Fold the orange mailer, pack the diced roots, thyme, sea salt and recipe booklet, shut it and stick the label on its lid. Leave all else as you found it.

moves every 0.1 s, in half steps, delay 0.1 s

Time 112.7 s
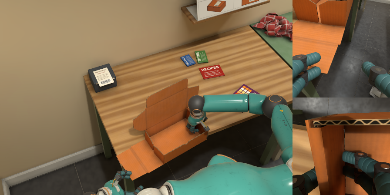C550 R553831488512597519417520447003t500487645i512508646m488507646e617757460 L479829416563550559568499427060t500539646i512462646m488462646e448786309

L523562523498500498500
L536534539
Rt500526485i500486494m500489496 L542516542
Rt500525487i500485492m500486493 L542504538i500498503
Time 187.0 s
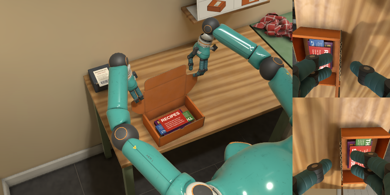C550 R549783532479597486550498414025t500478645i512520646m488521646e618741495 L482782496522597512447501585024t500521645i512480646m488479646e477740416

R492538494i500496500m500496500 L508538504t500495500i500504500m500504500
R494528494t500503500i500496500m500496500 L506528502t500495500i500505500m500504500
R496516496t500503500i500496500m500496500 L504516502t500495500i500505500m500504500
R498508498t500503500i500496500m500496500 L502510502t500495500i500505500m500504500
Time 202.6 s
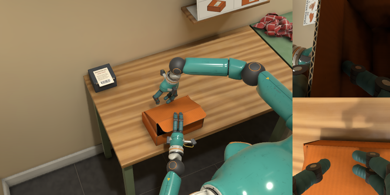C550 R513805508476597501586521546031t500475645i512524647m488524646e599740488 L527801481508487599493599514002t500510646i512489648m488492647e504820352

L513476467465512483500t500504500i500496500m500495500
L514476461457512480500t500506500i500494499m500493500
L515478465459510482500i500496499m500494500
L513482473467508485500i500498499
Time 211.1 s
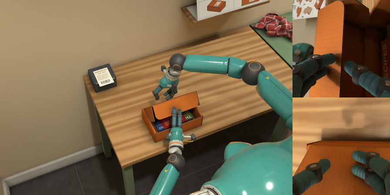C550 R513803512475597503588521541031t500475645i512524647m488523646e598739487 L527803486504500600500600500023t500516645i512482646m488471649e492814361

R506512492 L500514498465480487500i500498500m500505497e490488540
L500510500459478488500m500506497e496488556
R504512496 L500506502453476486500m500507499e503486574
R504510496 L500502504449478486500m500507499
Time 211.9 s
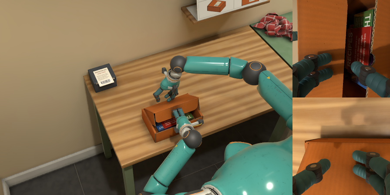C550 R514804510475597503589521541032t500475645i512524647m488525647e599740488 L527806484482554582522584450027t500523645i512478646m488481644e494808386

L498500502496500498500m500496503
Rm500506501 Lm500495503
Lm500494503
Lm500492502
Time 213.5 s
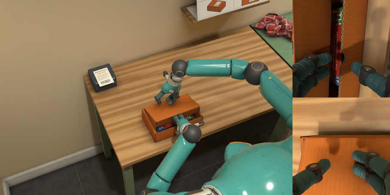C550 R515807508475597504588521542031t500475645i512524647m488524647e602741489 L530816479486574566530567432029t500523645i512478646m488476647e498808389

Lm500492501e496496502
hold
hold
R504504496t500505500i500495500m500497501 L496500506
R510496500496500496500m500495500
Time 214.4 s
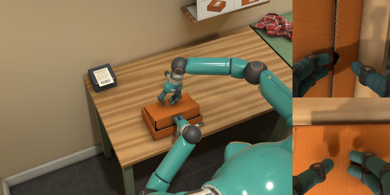C550 R520806506485599498591515540019t500481645i512519647m488515646e601740489 L530817479487574566530566431030t500523645i512478646m488473647e497808388

R515518479t500512496i500490497m500494499 L503494486
R509522484500500496500t500515494i500488496m500492498 L501488472m500496501
R505526488500500494500t500511496 L481482467498504496500m500498500
R501530488502500494500t500492503i500505502m500507503e490504494 L454476464498506492500m500506499
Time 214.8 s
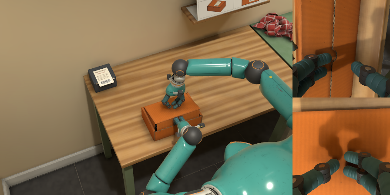C550 R524808502490599496591511539001t500492642i512510644m488509644e602740489 L530815475487574566530566431031t500523645i512478646m488471647e497809387

R500532490502500494500t500489505m500511505 L420470455500508490500m500507499
R500528494502500496500m500513505 L396466448504508490500
R502526498502500496500m500512505 L380476453512506499500
R502522500m500511504 L375490467520500509500m500502500
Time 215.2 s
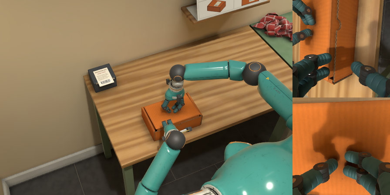C550 R524813500494600497592507539009t500485645i512514646m488511645e600741488 L515809466495575566531564430029t500523645i512478646m488476646e485806374

R502518500m500509503 L377500489525496515500
R502510502 L385506515527492519500
R502498502i500502501 L400510554531484525500
R506484504 L416514590535478529500
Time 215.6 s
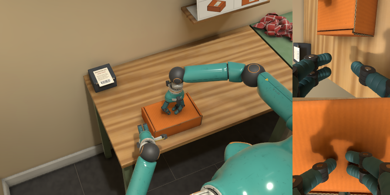C550 R524815500495600498592505540013t500484645i512514646m488515646e599742488 L488808464488562578525578442028t500523645i512478646m488478646e478803354

R525478513502500498500i500501501m500506502 L427514611535476529500
R547478524504500494500m500497499 L433516617533476527500
R564480541502500494500m500494498 L441518623527478523500
R570480557502500494500 L449520622523482519500
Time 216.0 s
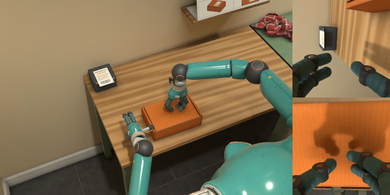C550 R530811503497600499592503540017t500484645i512516647m488521649e603739490 L471811486465537586516593467028t500523645i512478646m488478646e488811364

R571480571e553482518 L464516604517486513500e550500598
R561482578e543486514 L479514573510490508500e537494575
R551482570m500499500e532492509 L490504540506494504500e524496543
R538488552 Le513498517
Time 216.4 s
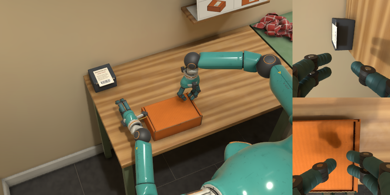C550 R545806517500600500592500540014t500484645i512516647m488516647e615736494 L462814507453522585509598480028t500523645i512478646m488478646e498811384

R521492529
R506498510
L502504500
R500502500
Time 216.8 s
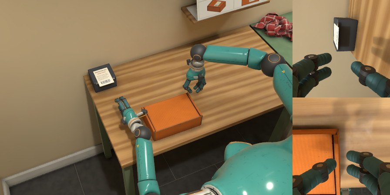C550 R550804524500600500592500540014t500484645i512516647m488515647e618735494 L462814509452521585509598481028t500523645i512478646m488478646e500811386

hold
hold
B504500500
B516500500
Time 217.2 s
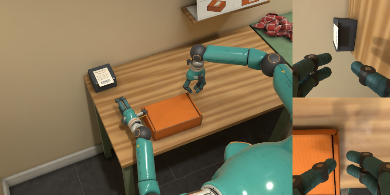C550 R550805524500600500592500540014t500484645i512516647m488515647e618735495 L462814509452521585509598481028t500523645i512478646m488478646e500811386

B532500500
B546500500
B552500500
B550500499
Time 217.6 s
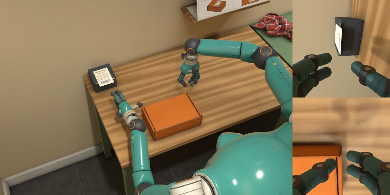C550 R543805537500600500592500540014t500484645i512516647m488515647e612735505 L455814522452521585509598481028t500523645i512478646m488478646e494811396

B542500499
B527500500
hold
hold
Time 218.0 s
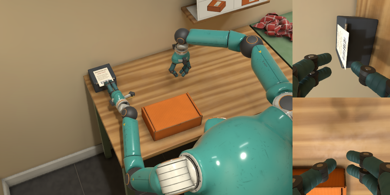C550 R535805552500600500592500539014t500484645i512516647m488515647e603735521 L446815536452521585509598480028t500523645i512478646m488478646e485811412

hold
hold
hold
hold
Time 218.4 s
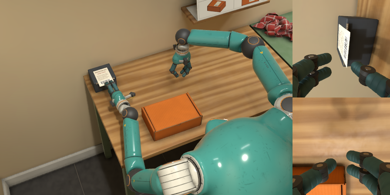C550 R535804550500600500592500539014t500484645i512516647m488515647e603735520 L447814535452521585509598481028t500523645i512478646m488478646e485811412

hold
hold
hold
hold
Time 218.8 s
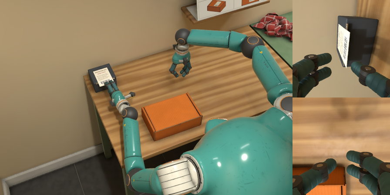C550 R535805550500600500592500539014t500484645i512516647m488515647e603735521 L447814535452521585509598481028t500523645i512478646m488478646e485811412

L498510510
L497518520500502500500
L493516526
L491512526
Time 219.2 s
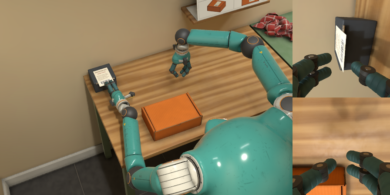C550 R535805550500600500592500539014t500484645i512516647m488515647e603735521 L447817538453521585508598481028t500523645i512478646m488478646e486811414

L495508518
hold
hold
hold
hold
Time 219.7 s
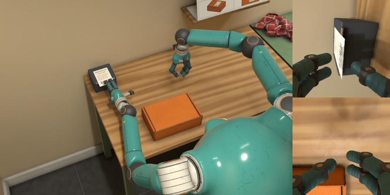C550 R535805550500600500592500539014t500484645i512516647m488515647e603735521 L446818541453521586508598481028t500523645i512478646m488478646e487809418

L494504510t500497500i500503500m500504500
L489508520t500496500i500504500
L487504527500498500500m500505500
L489502526t500496500i500504500m500505500
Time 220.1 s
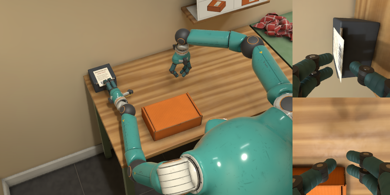C550 R535805550500600500592500539014t500484645i512516647m488515647e603735521 L444819544453521586508598481022t500520645i512481646m488481646e487808420

L493500520t500496500i500504500m500505500
L494500510t500496500i500504500m500505500
Lt500496500i500504500m500505500
L500500502t500496500i500504500m500505500
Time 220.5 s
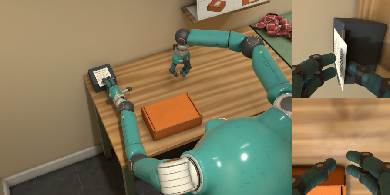C550 R535805550500600500592500539014t500484645i512516647m488515647e603735521 L443819547452521585509598481013t500516645i512485646m488486646e488805425

Lt500496500i500504500m500505500
L500500500t500496500i500504500m500505500
Lt500496500i500504500m500505500
Lt500496500i500504500m500505500
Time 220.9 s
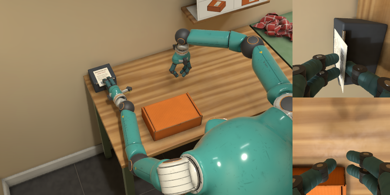C550 R535805550500600500592500539014t500484645i512516647m488515647e603735521 L443819547452521585509598481004t500511645i512489646m488492647e488805425

Lt500496500i500504500
Lt500496500i500504500m500501499
L500498498t500499500i500499500m500502499
L502494498t500491496i500506497m500509496
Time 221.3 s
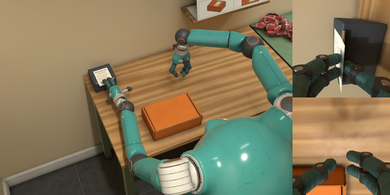C550 R535805550500600500592500539014t500484645i512516647m488515647e603735521 L443819547452521585509598481000t500509646i512492647m488493647e488805425

L502490494t500483490i500513493m500516492
L505486488t500477486i500517491m500520490
L509476480
L513464473
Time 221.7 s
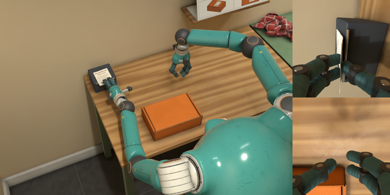C550 R535805550500600500592500539014t500484645i512516647m488515647e603735521 L444817545452521585509598481000t500507645i512494645m488495646e487806423

L518454463
L520450457
L515468471
L504488490
